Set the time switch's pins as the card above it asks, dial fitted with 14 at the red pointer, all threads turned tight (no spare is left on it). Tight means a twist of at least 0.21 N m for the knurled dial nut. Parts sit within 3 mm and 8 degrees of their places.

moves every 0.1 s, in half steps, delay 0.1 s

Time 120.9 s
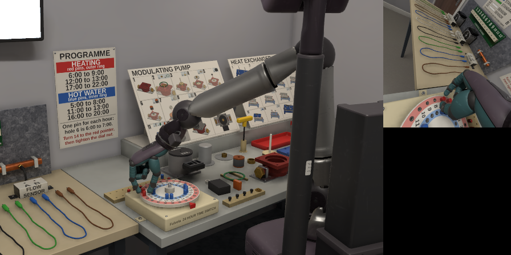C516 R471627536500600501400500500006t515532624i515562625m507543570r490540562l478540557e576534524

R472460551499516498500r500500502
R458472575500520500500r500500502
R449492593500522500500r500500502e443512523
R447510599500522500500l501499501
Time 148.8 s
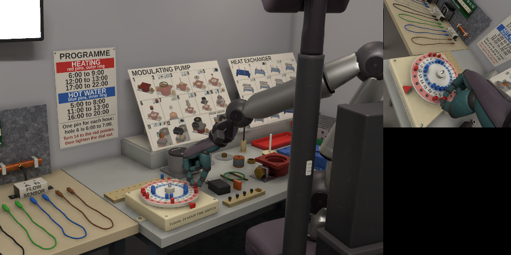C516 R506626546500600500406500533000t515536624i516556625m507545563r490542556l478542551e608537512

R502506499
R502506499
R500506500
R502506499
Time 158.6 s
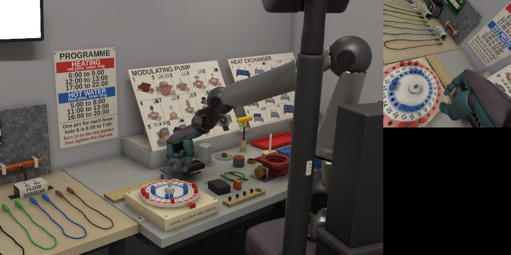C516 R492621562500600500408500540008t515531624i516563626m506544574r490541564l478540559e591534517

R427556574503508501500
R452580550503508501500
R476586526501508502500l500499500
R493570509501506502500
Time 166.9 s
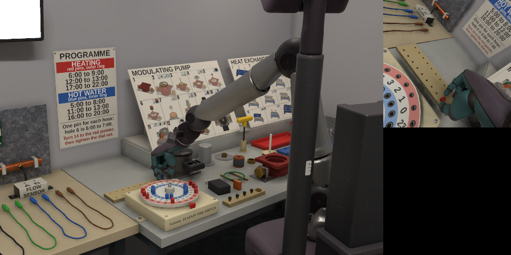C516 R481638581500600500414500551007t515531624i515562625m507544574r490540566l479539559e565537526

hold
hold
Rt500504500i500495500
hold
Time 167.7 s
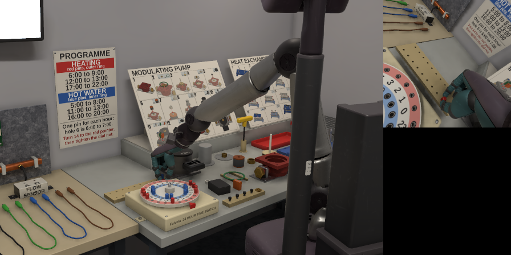C516 R481639580500600500414500551001t515534624i516557626m507544574r490540566l479539559e565537526

Rt501508498i501493497m500500497r500500497l500500498
Rt502511496i502490496
Rm500500497r500500497l501500497
R502486499t501511496i501489496m500500497r500500497
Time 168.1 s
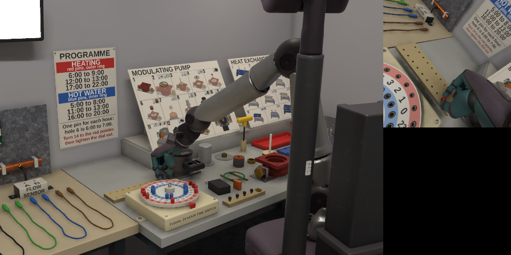C516 R481639580500600500414500551000t515536624i517556625m507544571r490540564l478539557e565537526

R504470499500498500500t501510497i501489496m500500497l501501498
R503446497500486500500m500500497r500500497l500500498
R508428493500472500500t502510497m500500497l500500498
R519418478500462500500m500500497r500501497l500500498
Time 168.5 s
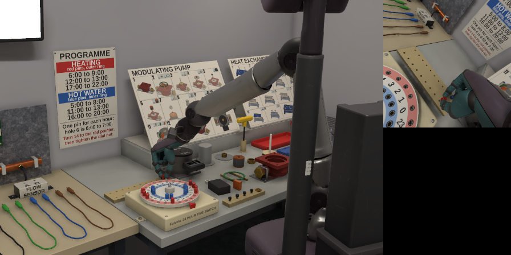C516 R481633580500600500412500548000t515536624i516556625m507544568r490540560l479540554e567536525

R534416460500458500500
R551438436498456501500m500500497r500501498l500501498
R562464419498456501500
R568492413498456501500
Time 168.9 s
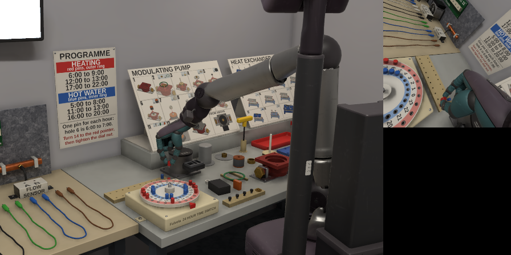C516 R487621573500600500403500525000t515536624i516555625m507544564r490541558l478541552e579534522

R567506415500458500500m500501499r500501499l500501499
R553522436500458500500
R535532457500460500500
R518532479498472501500r499501499
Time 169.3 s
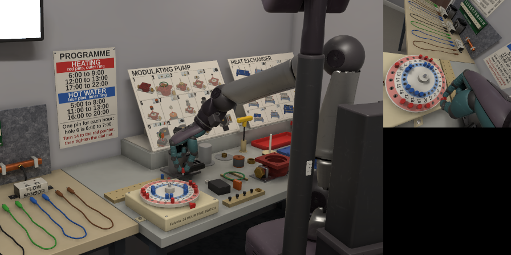C516 R497621561500600501400500503000t515536624i516556625m507545563r490542557l478542551e590534517

R508524493
R504512499
R503504501500498500500
hold
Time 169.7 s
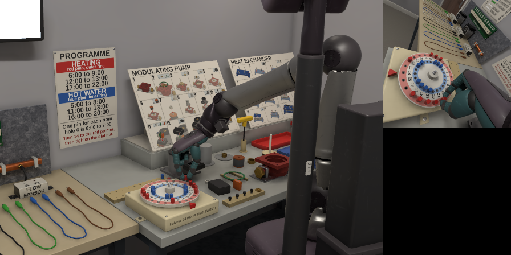C516 R499626558499600500400499490000t515536624i516556625m507545563r489543556l478542551e588534517

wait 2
R502500499
hold
R502502499
R502504499
R503504501
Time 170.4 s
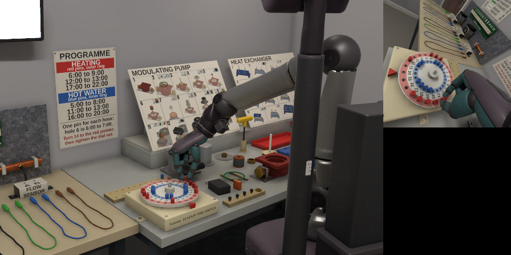C516 R498626558500600500401500490000t515536624i516556625m507545563r489543556l478542551e588534518

R503504501
R503504501
R502506499
R502506499
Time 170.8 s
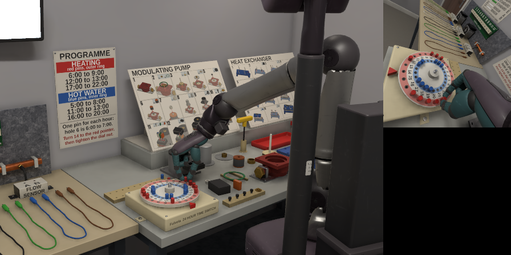C516 R498627558500600500401500490000t515536624i516556625m507545563r489543556l478542551e588534518

R502506499
R502506499
Rt503511497i502490497r500501500
hold
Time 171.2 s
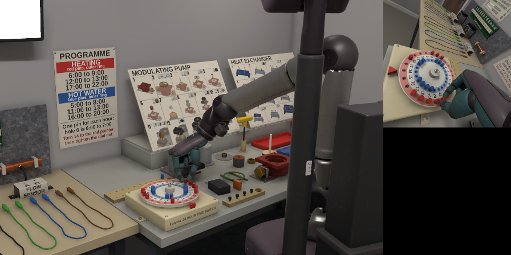C516 R498629558500600500401500490000t515536624i516555625m507545563r489543556l478542551e587534518

hold
hold
Rt502508498i501492497
Rt500503499i500497499
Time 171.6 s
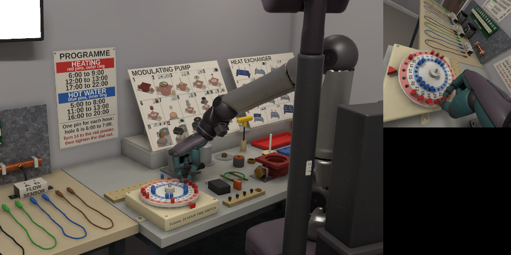C516 R498629558499600500401499490000t515536624i517556626m507545563r490543556l478542551e587534518

Rt500499500i500501500
Rt500497500i500503500
Rt501496500i500504500
Rt500497500
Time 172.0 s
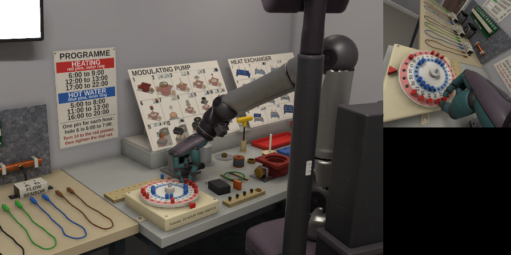C516 R498629558500600500401500490003t515533624i517558626m507545563r490543556l478542551e587534518

Rt500500499i499504500m500500501
Rt500501500
hold
R502488499
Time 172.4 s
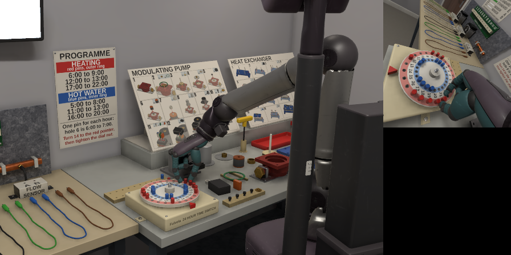C516 R498629558500600500401500490006t515532624i516562625m507545564r490543556l478542551e587534518

R503474501
R503456501m500500502r500499502l500499501
R505446502t500499500r500498506l500500503
R514444508m500498505r500499504l500499504
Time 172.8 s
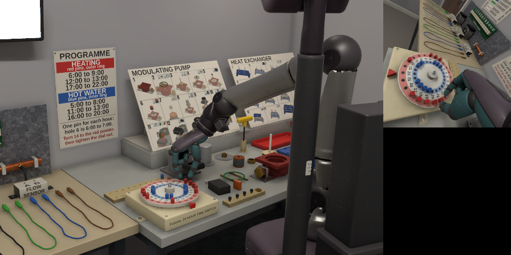C516 R498624558499600500401499490006t515532624i516562625m507545565r490542557l478541552e588534517

R521450516m500499504r501497504l501498506
R520466514r500498504
R512482508m499499504l500500502
Rr500500502l500500502
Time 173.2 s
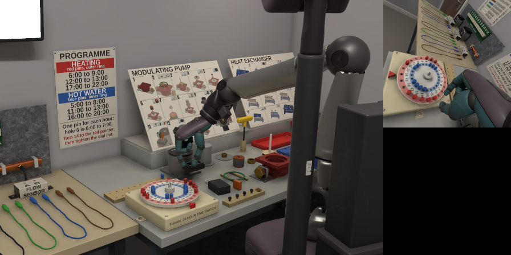C516 R501617560499600500401499490007t515531624i516562625m507544569r490539563l478539558e593534515

Rm500499503r500501502
Rm500501502
R504498500500502500500t500493500i499506500l501500501
R514490510500512500500t500481500i499518500
R528482524500524500500t500471500i500529500
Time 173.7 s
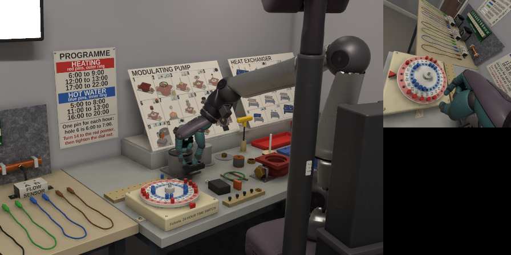C516 R501616560500600500401500490009t515530624i516564625m506543573r490540566l478539560e593534515

R546472543500532500500i500523500m500500501
R564470562500534500500
R575476581500534500500
R582486595500534500500
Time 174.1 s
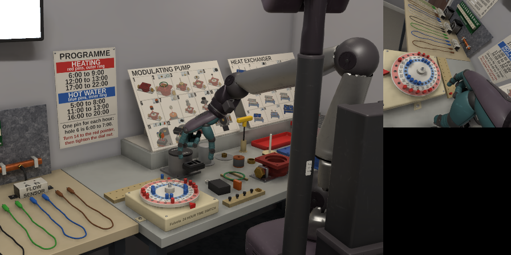C516 R507613566500600500400500506050t515502624i515592626m506543574r490540566l479539560e597535512

R585494603500536500500
R588498604499536498500
R590500603501536497500
R591500601501534497500
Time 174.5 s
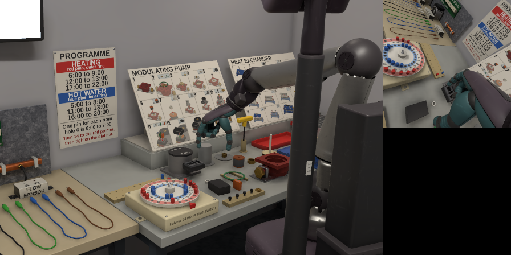C516 R522611583499600499404499527052t515501624i515592626m506543575r490540566l479539560e597535510

R594498597502534499500
R595500595500534500500
R599498593500536500500
R601500593500536500500
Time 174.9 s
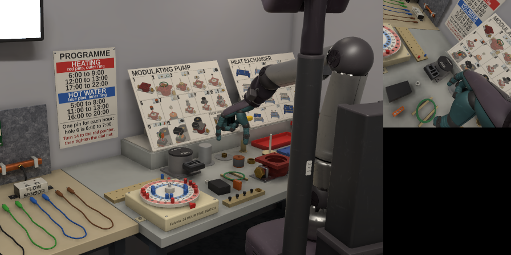C516 R537611601500600500411500546052t515501624i515592626m506543575r490540566l479539560e593534512

R602498590502536499500
R603500588502534499500
R605500587502534499500
R606500584500534500500
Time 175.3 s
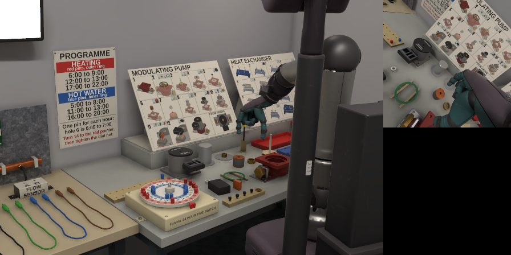C516 R554611616500600500423500564052t515501624i515592626m506543575r490540566l479539560e587534518

R608500584500536500500e457506563
R607500582500536500500e457508569
R608500579501536497500e461512574
R608498579501534497500e469516578
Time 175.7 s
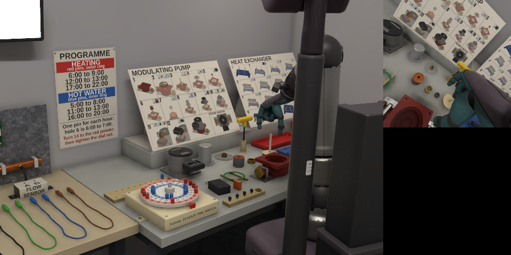C516 R573611631499600499438500578052t515501624i515592626m506543575r490540566l479539560e580535529

R611498576502536499500e475522582
R611498576500536500500e483526585
R613500575502536499500e490530589
R613500573500534500500
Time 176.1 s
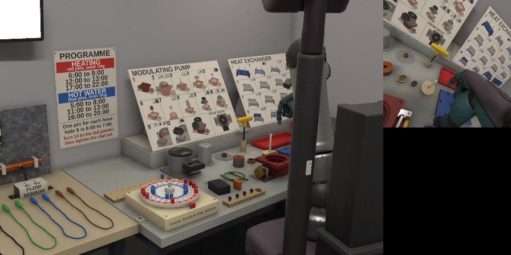C516 R591611645500600499456500590052t515501624i515592626m506543575r490540566l479539560e575538543

R614500571502534499500
R616498570502536499500
R616498570502536499500
R614498571500536500500
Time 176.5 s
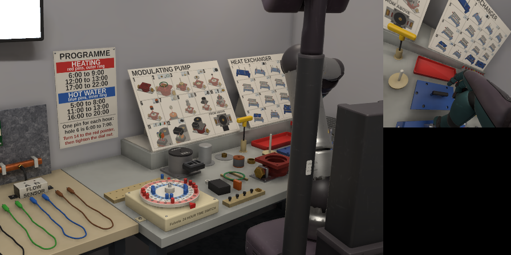C516 R611611658500600499475500597052t515501624i515592626m506543575r490540566l479539560e576544558

R614500571500534500500e533558590
R614500571502534499500
R614502571502534499500
R611506570502534499500
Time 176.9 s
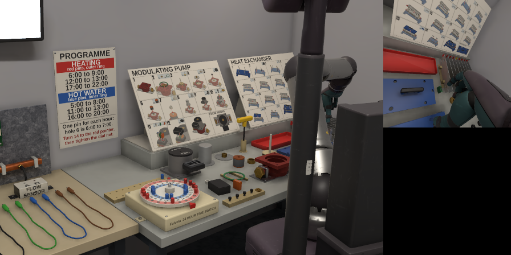C516 R631611670499600499496501600052t515501624i515592626m506543575r490540566l479539560e582553574

R600532561502524499500
R583560550
R552582532
R525584516e514538527
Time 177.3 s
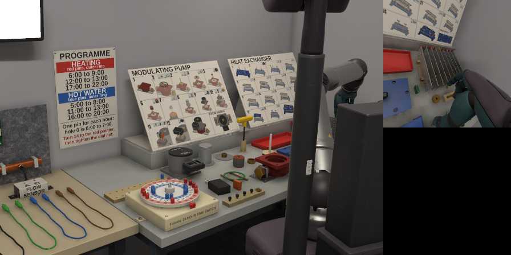C516 R648616682499600499511501599052t515501624i515592626m506543575r490540566l479539560e593565586

R505568502
R499548498499500498500
R499524496
hold
